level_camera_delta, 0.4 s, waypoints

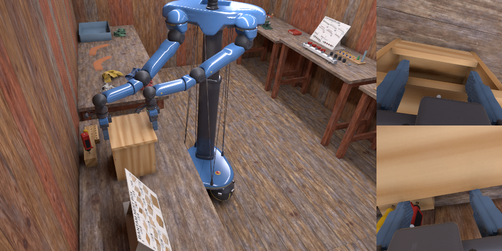R -469 1025 1295, 0 100 -1, 34 -1 -94, 80. L -198 1025 1392, 5 100 1, 34 0 -94, 80. Base. Camera 1300, 1 60 80, 100 -2 0

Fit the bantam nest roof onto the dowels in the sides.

R508504502502500497500 L493497498498500503499 B500500500
